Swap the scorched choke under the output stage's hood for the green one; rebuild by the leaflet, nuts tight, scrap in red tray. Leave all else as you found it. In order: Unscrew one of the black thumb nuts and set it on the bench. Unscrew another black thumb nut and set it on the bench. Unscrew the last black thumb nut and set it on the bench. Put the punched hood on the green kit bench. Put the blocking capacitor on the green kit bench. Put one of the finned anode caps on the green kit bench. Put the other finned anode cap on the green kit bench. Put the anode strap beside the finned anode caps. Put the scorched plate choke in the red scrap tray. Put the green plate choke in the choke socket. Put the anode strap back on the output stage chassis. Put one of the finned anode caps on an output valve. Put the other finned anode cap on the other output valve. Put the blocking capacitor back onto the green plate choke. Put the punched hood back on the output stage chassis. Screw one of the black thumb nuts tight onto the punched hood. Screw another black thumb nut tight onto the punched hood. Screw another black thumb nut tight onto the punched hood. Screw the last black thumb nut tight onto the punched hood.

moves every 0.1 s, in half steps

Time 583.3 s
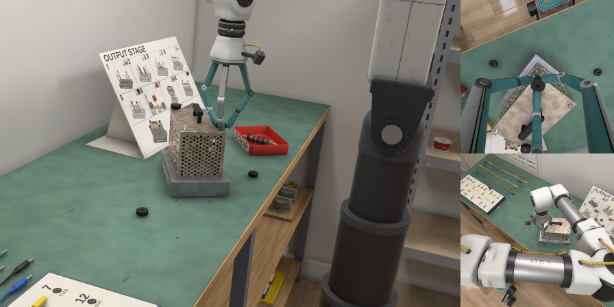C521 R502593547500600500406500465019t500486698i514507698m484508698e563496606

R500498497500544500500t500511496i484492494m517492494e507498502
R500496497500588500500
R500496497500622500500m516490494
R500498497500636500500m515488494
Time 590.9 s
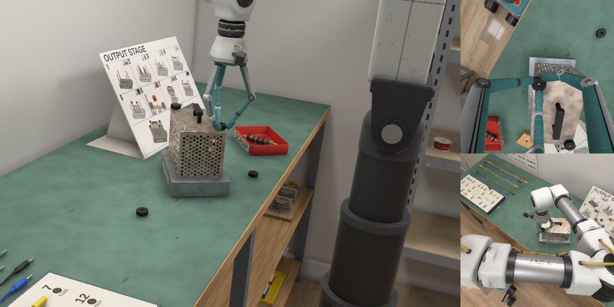C521 R502593547500600500406500533019t500487697i517504698m488512698e563497606

R500498497500640500500t500513495i474492490m519484491
R500496497501640502500i473495490m517482491
R502498499501640502500e511506501
R502498499501640502500i472496490m517483491
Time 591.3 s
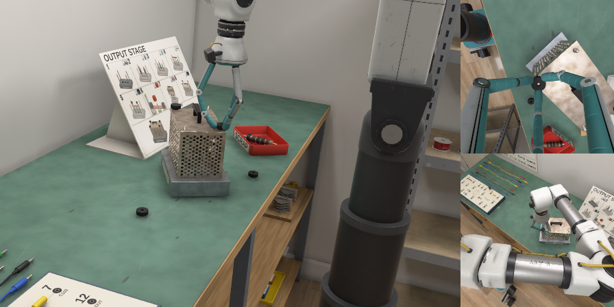C521 R501593547500600500459500591019t500486697i516505698m487510698e564499606

R503498500500640500500
R504498499500640500500
R506498501500640500500
R507498499500640500500i475491490m521490492e511504501
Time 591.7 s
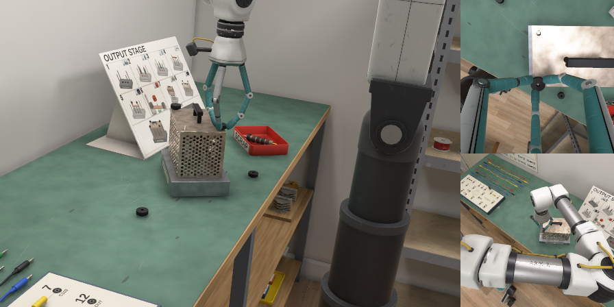C521 R501593547499600500539500592019t500486697i514509698m485505698e565501606

R507496499500640500500i476489490m522492492
R509498498500640500500
R509498498499640498500
R509498498499640498500
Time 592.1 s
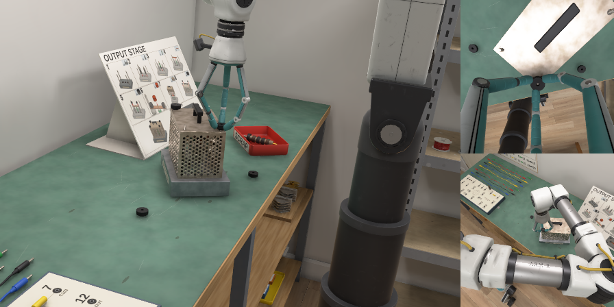C521 R501593547499600500594501535019t500485697i514508698m486505698e565502606

R509498498500640497500e508508501
R509498498502640499500e506504501
R507496497502640499500t500517495i477492491m521493492
R507496497500640500500
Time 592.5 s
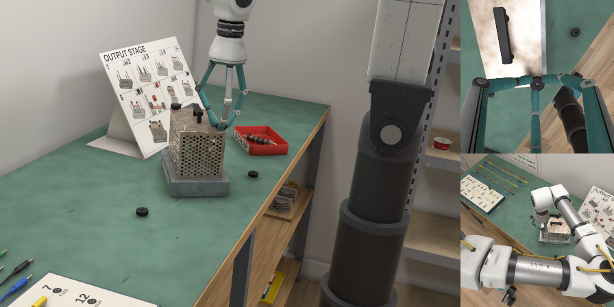C521 R501593547499600500590501456019t500484698i513508698m485505698e566503605

R507498497500640500500i478491491m523494492
R507498497500640500500
R506498495499640498500e507506499
R508498494499638498500t500515495i479489491m525493491
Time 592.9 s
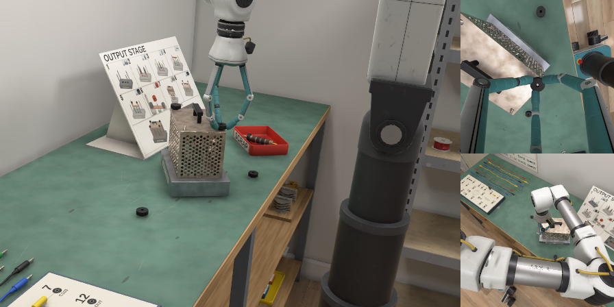C521 R501593548499600500530500404019t500485698i513509698m484506698e567506605

R506498495500638500500
R505498493500640500500
R505498493500632500500t500511496i484491493m519495493
R505498493500596500500t500504499i494497498m506498498
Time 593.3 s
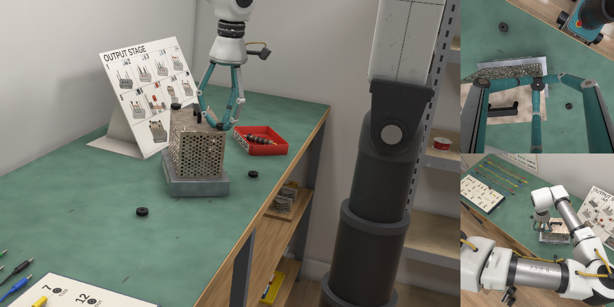C521 R501593547500600500453500412019t500485697i514508698m484507698e567507605

R505498493500554500500t500499500i500501500m499500500
Rt500498500i501501500
Rt500498500i501501500m499500500
Rt500498500i502501500m499500500
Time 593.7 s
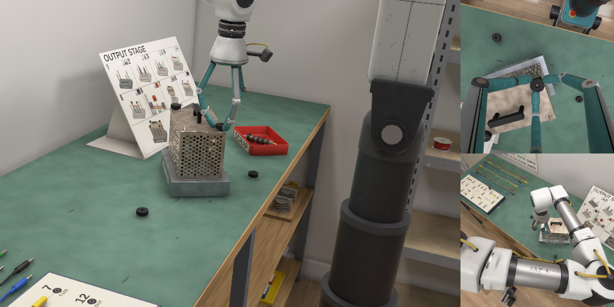C521 R502593547500600500440500420024t500483698i515509698m481507699e567508605

Rt500495500i505503500m497503500
Rt500494501i506503501m496505500
Rt500494501m497505500
R500498497500476500500t500496501i503501501
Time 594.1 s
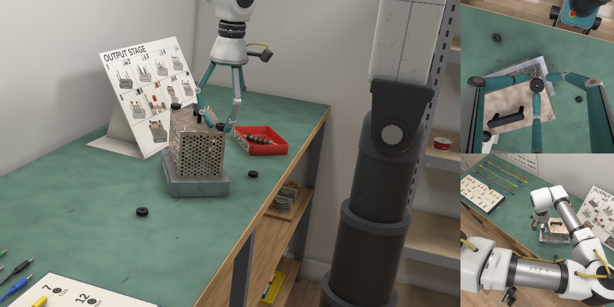C521 R502593547500600500441500419036t500476699i520512699m477512699e567508605

R500498497500432500500i502501501m500501501e504486505
R502496499500392500500t500499501
R500496500500370500500
R502496499500362500500
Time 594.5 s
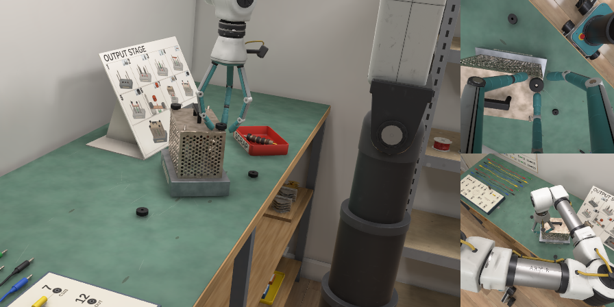C521 R502593547500600500496500400039t500474700i522513700m477513700e567506605

R500498497502360499500
R502498496502360499500e500486503
R502498496502362499500
R500498497500362500500
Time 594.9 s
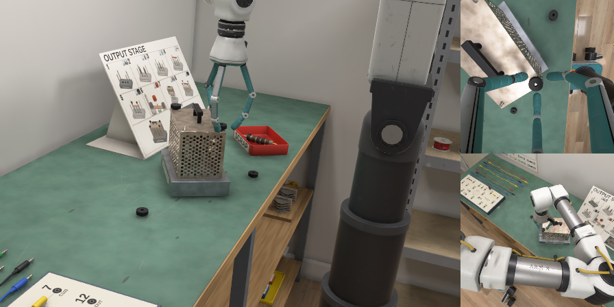C521 R502593547500600500570500429039t500474700i522513700m477513700e566505605

R502498496500360500500
R500498497500360500500
R500498497500360500500e504484505
R500498497500360500500
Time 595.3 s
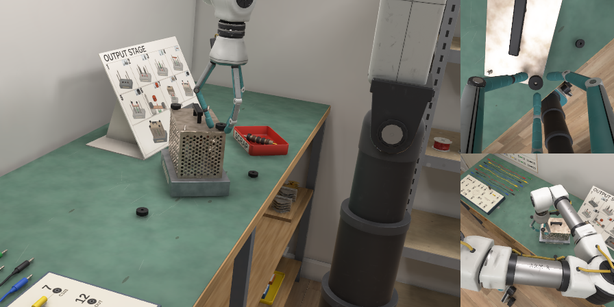C521 R502593547500600500600500502039t500474700i522513700m477513700e566503605

R502496499500360500500
R503498497500360500500
R503498497500362500500
R500498497500362500500
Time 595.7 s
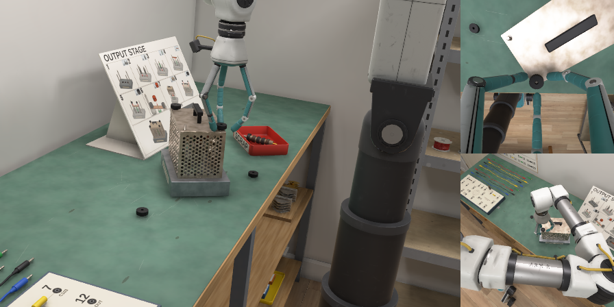C521 R502593547500600500567500574039t500474700i522513700m477513700e565502606

R500496497500360500500e498484501
R500498497500360500500
R502498496500360500500
R502498496500360500500
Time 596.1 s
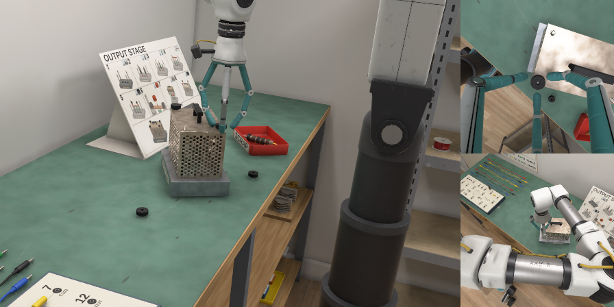C521 R502593547500600500492500600039t500474700i522513700m477513700e564500606

R500496497500360500500
R500498497500360500500
R503498497502362499500e503488503
R503498497502362499500t500502499i498498499m502499499
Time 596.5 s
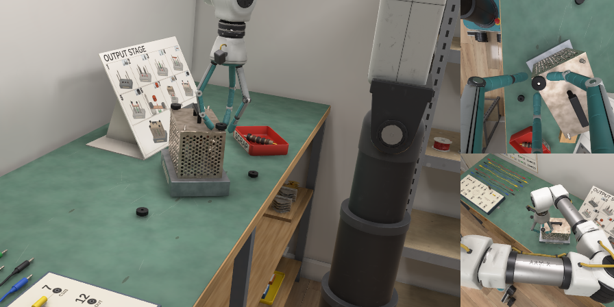C521 R502593547500600500422500563039t500474700i522513700m477513700e564499606

R500496497500360500500t500507498i491495497m509495497
R500498497500360500500t500502500i498498500m502499500
R500498497500360500500t500504499i495497499m505497499e501486502
R503498497500384500500t500507498i490494497m509495497
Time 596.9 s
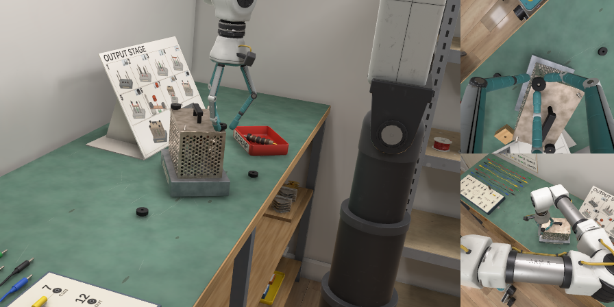C521 R502593547500600500401500487027t500479698i517510699m483510698e563497606

R502498496500426500500t500517495i479488492m521488492
R502498496502466499500t500517495i477487491m523488491
hold
Ri479486491
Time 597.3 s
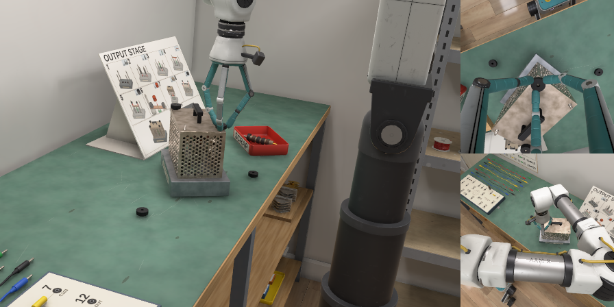C521 R502593547500600500406500465019t500486697i513510698m484506697e562496606

R503496497500500500500m523491491
Rm524492491
Ri480485491
R502498496500508500500
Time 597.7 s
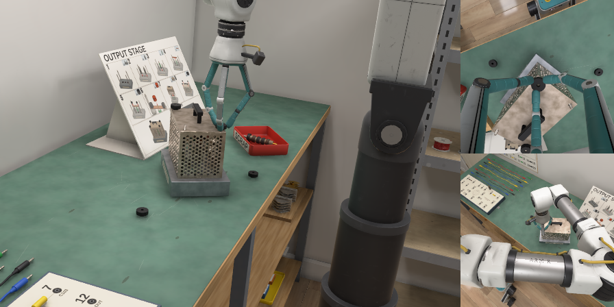C521 R502593547500600500406500465019t500487697i514510698m484506697e563496606

R502498496500544500500
R502498496500588500500
R502498496500622500500
R502498496500636500500i477488491
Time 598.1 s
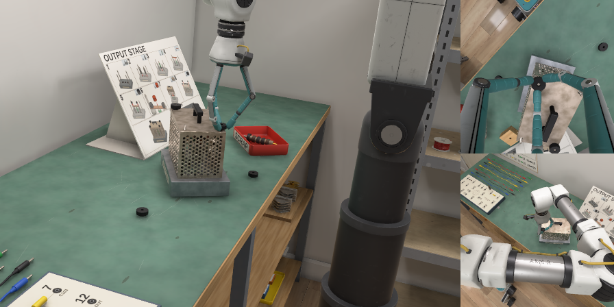C521 R502593547500600500401500514019t500486697i516507698m486508697e563497606

R502498496500640500500i476488490m521489492e513506503
R502498496501640502500
R503498497501640502500i475489490m520489492
R503498497500640500500
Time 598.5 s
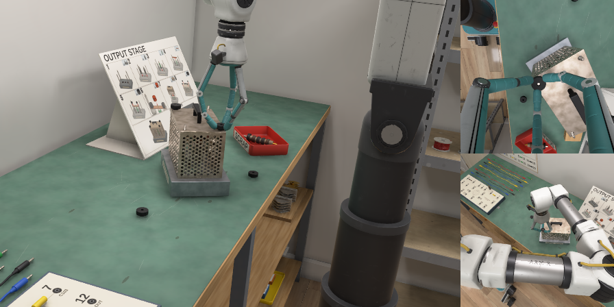C521 R502594547500600500442500581018t500486697i516507698m487508697e564498606

R502498499500640500500
R502498499500640500500i474491490m519489492e508504501
R503498500500640500500
R503498500500640500500
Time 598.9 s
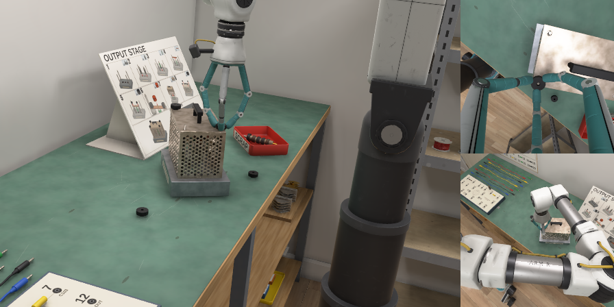C521 R501593547500600500519500598018t500485697i516507698m487506697e564500606

R504498499500640500500
R504498499502640499500
R504498499502640499500
R506498501502640499500e508504501
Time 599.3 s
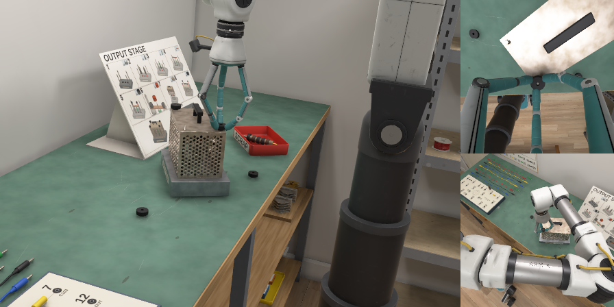C521 R501594547500600500585500553019t500485697i515507698m486506697e565502605

R506498501500640500500
R507498499500640500500t500515495i475493490m519492493
R507498499500640500500
R506498498500640500500
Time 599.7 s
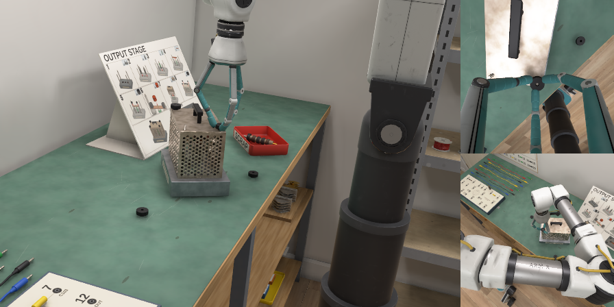C521 R501594547499600500597501475019t500484697i513508698m485504698e566503605

R507498497502640499500e506506501
R507498497502640499500i478490491m522494492
R507498497500640500500
R506498495500640500500i480489492m524495492
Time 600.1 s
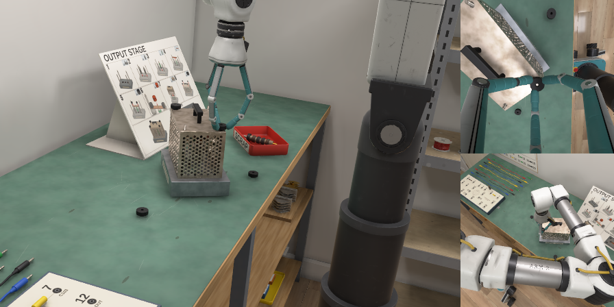C521 R501594547499600500548501412019t500485697i512509698m484504698e566505605

R506498495500640500500
R506498495499638498500e507506499
R505498496499638498500
R505498496500632500500t500510497i484491494m519495494
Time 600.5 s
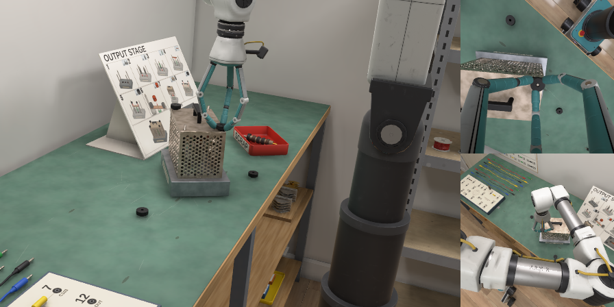C521 R501594547500600500470500405019t500486697i513509698m484506698e567507605

R506498495500596500500t500503499i494497498m506498498
R505498493500554500500t500499500i500500499m499499500
R503498495t500498500i501500500m499500500
Rt500497500i502500500m499500500
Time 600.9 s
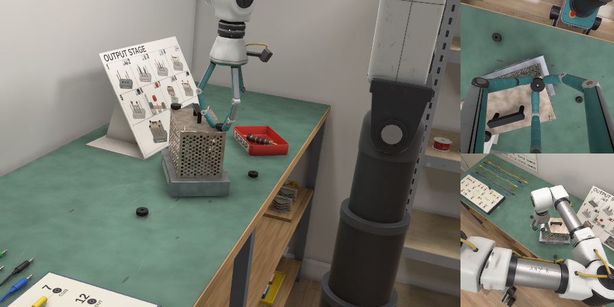C521 R502594547500600500441500420023t500484697i514510698m481507699e568508605

Rt500497500i502501500m499501500
Rt500495501i505502500m497503500
Rt500494501i505503500m496505500
Rt500495501i505502501m497505500
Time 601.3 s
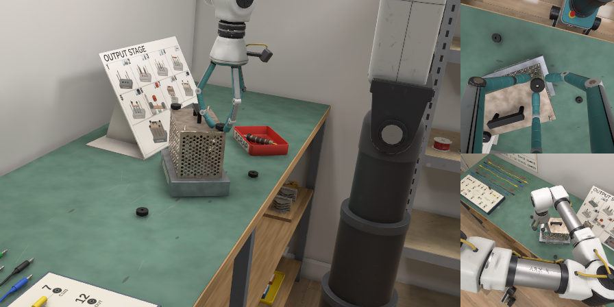C521 R502594547500600500441500420034t500478698i519512698m478510699e567508605

R500498497500476500500t500496501i503501501
R500498497500432500500i502500501
R500498497500392500500m501501501
R500496497500370500500t500499501e501484504
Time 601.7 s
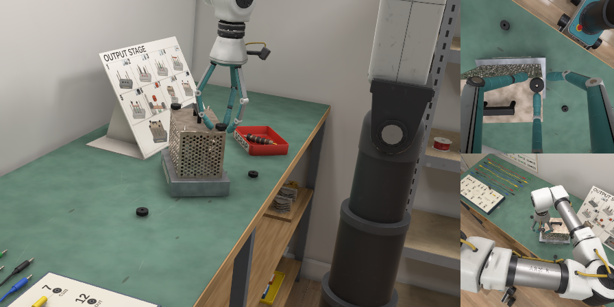C521 R502594547500600500477500403038t500475699i522512699m477513699e567508605

R500496497500364500500
R503498497500362500500
R503498497500360500500
R503498497500360500500
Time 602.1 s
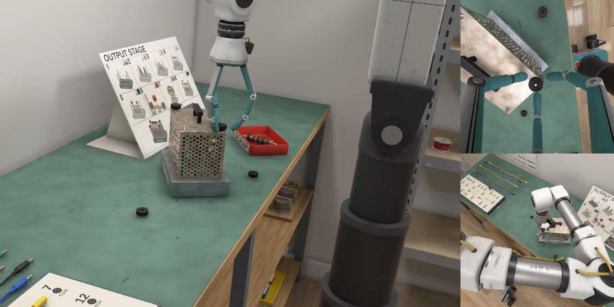C521 R502594547500600500554500416038t500474700i522512699m478513700e567506605

R500498497500360500500e500484503
R500498497500360500500
R500498497501360502500
R502498496501360502500
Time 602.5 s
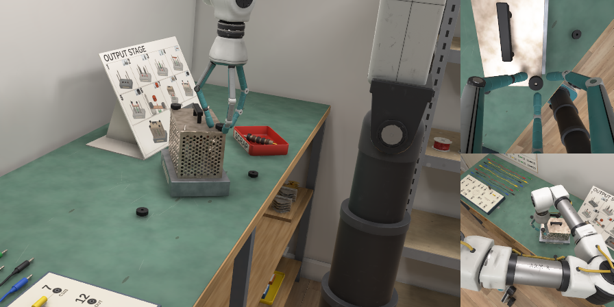C521 R502594547500600500598500482038t500474700i522512699m478513700e566503605

R503498497500362500500
R500496497500362500500e503486503
R500498497500360500500
R500498497500360500500
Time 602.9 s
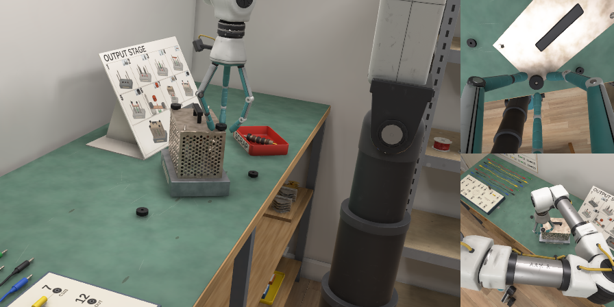C521 R502594547500600500581500559038t500474700i522512699m478513700e565502606

R502498496500360500500
R502498496500360500500
R502498496500360500500e503486503
R500498497500360500500
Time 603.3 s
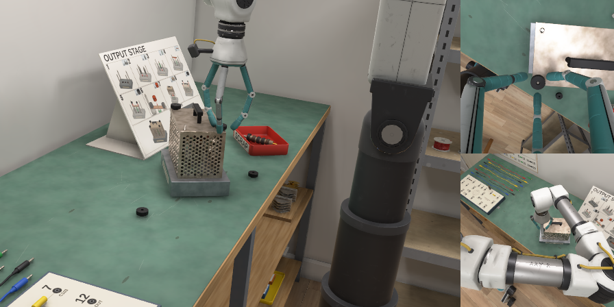C521 R502594547500600500512500599038t500474700i522512699m478513700e564501606

R500496497500362500500
R502498499500362500500
R502496499500360500500
R503498497500360500500e501484502
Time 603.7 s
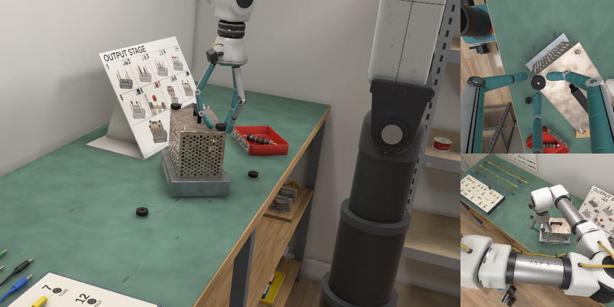C521 R502594547500600500437500577038t500474700i522512699m478513700e564499606

R502498496500360500500t500502499m501499499
R500498497500360500500t500509498i491495498m510494497
R500498497500360500500t500503500i499499500m502498500
R500498497500360500500t500505499i493496498m506496498
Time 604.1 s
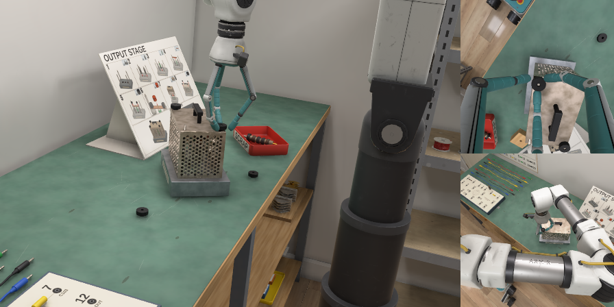C521 R502594547500600500400500507028t500479699i518510698m483510699e563497606

R502498496502384499500t500510497i486492496m513492496
R502498496502426499500t500521493i474485490m526485490
Rt500523491i470482486m531483486
R503496497500490500500i471482486m532485486
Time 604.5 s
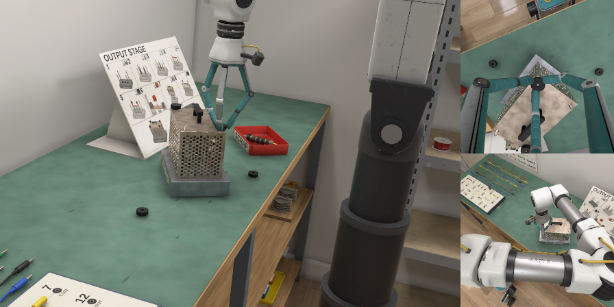C521 R501594547500600500406500465018t500487696i513510698m484505698e562496606

Rm532487486
Rt500518493i472480486
Rm532488486
hold
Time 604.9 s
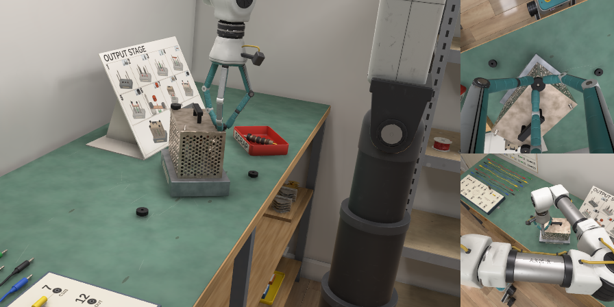C521 R501594547500600500406500465018t500487696i514509698m485505698e563496606

R502496496500508500500
R502496496500544500500
R502496496500588500500m533488486e506500501
R502496496500622500500
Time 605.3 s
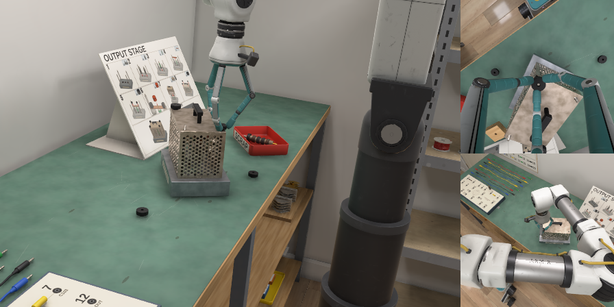C521 R501594547500600500400500494018t500487696i516507698m487508698e563497606

R503496495500636500500i469483485m531486486
R503496495500640500500i467485485m529484486
R501496494500640500500i466487485m527483486
R501496494501642502500
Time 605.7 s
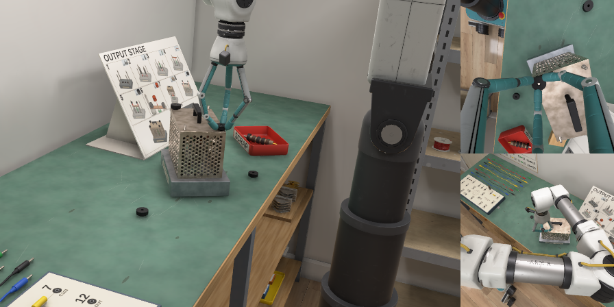C521 R502594547500600500427500568018t500487696i517507698m488508698e564498606

R502496496501640502500e508502501
R500496497500640500500i465486484
R502496499500640500500t500511497i473492490m518489492
R502496499500640500500t500513496i471491489m520487491
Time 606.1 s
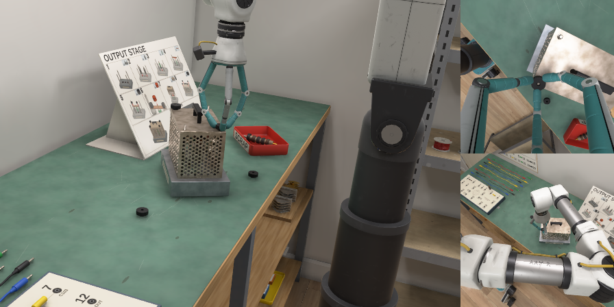C521 R501594547500600500499500600018t500485697i516507698m487507697e564499606

R503498500500640500500t500516495i468489487m524486489
R504498499500640500500t500520493i465487485m527485487
R504498499500640500500m528486487e511506501
R504496499502640499500
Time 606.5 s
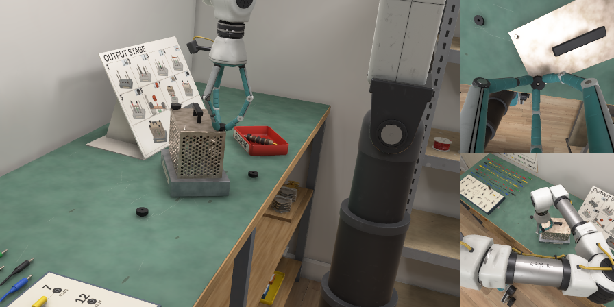C521 R501594547499600500572501569018t500485697i515508698m486505697e565502606

R504496499502640499500
R507498499500640500500
R507498499500642500500
R507498499500642500500e511504501
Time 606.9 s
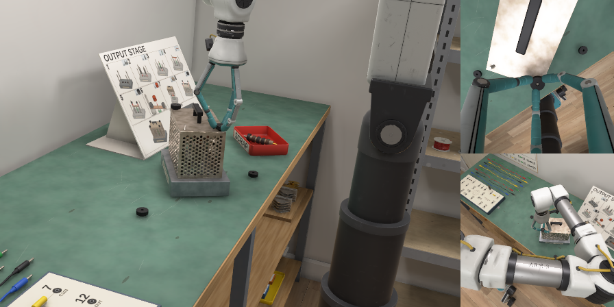C521 R501594547499600500600501495018t500485697i515507698m486505697e566503605

R507498499500640500500
R506496498500640500500t501521492i467488485m529487487
R509496498500640500500
R509498498499640498500
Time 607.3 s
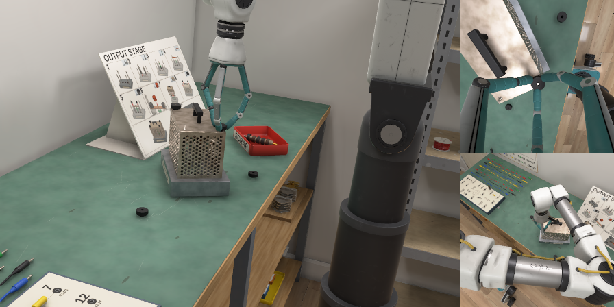C521 R501594547499600500565501424018t500485697i516505698m488508698e566505605

R509498498499636498500t501520492i465491485m527483487e507506499
R502498496500458500500t501521492i464494485m525480487e503492503
R501496494t501520493i466499487m525475486
Rt501519493i466501487m524472485
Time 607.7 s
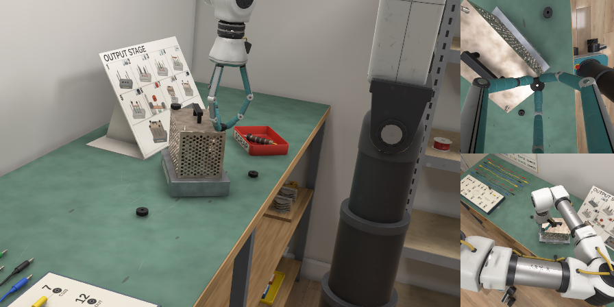C521 R501594548499600500560501420017t500486697i513504697m485509698e567505605

hold
Rt501519493i470495487m530479485
R497496490501494502500t500510497i485497495m517490494
R497496490501494502500t500499500i501499500m501501500
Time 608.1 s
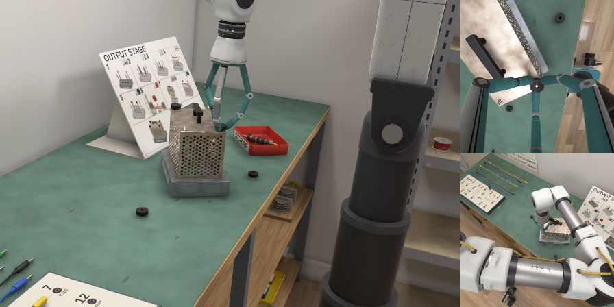C521 R501594548499600500571501429018t500485697i511507697m482507699e566504605

R497496490500492500500i501500500m500501500
R498496491500490500500t500499500i501500500m499501500
R497496493500490500500t500499500i501501500m499501500
R499496493t500498500m498501500
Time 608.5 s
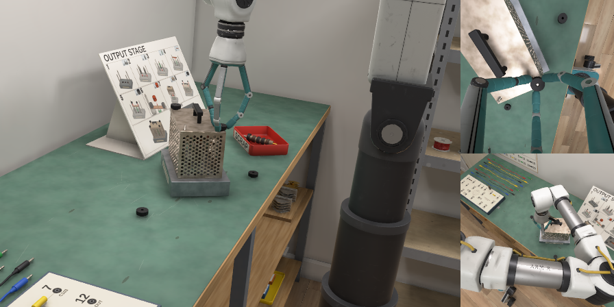C521 R501594547499600500574501433025t500482697i516507698m481508699e566504605

Rt500494500i505505500m497503500
Rt500493502i506506501m497503501
Ri506506501m498503501
Ri503502501
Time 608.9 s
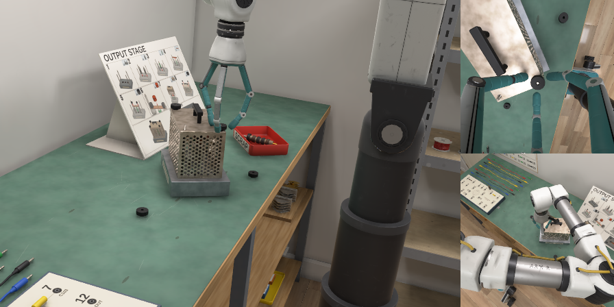C521 R501593547499600500575501434038t500475699i522513699m478512700e566504605

R502494499t500499500m499501500
R502474499
R504452502500494500500
R518440516500470497500m500501500
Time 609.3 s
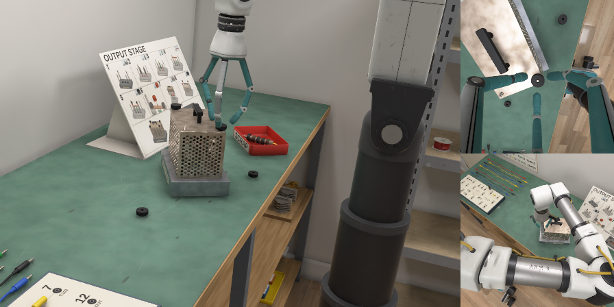C521 R501589547499600500576501435039t500474699i523513699m477512700e566503605

R536444538500440497500
R553460560500408497500
R566478573500388500500
R572492580500378500500
